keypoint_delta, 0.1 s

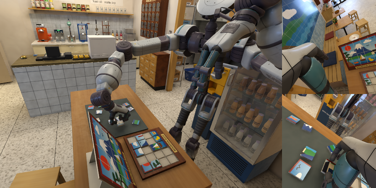R -106 619 756, 0 100 0, 88 1 47, 23, tips 24 28 134, 25 87 135, 9 56 79. L 219 161 421, 0 100 0, 75 0 66, 119, tips 22 14 152, 30 -130 154, 6 -130 154. Base. Camera 666, 2 47 88, 100 -5 0

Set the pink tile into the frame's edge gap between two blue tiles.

R538500492518500504481500503t501513496i502487495m500500500 L500500500 B500500500
